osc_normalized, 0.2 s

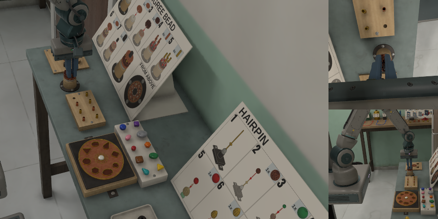R 441 207 70, 0 0 -100, -100 4 0, 6. Base. Camera 105 -792 984, 41 59 -70, 88 -45 15

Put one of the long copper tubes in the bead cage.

[0.000, 0.000, 0.000, 0.000, 0.000, 0.000, 0.80, 0.000, 0.000, 0.000]
